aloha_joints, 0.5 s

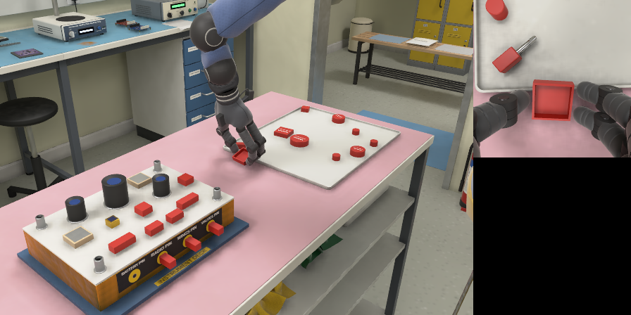R joints 89 28 -125 83 -71 -6 -26, 800 -323 31, -4 -31 -95, -99 14 -1, 50, tips 0 -36 176, 15 36 179, -15 36 178. Torso joints 909. Base. Camera 108 608 616, 54 -70 -46, -79 -61 0
[1.546, 0.495, -2.174, 1.446, -1.238, -0.101, -0.448, 0.33, 0.000, -0.036, 0.176, 0.015, 0.036, 0.179, -0.015, 0.036, 0.178, 0.909, 0.000, 0.000, 0.000]

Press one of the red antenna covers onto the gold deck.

[1.544, 0.495, -2.175, 1.445, -1.236, -0.103, -0.449, 0.31, 0.000, -0.037, 0.176, 0.015, 0.035, 0.178, -0.015, 0.035, 0.178, 0.909, 0.000, 0.000, 0.000]
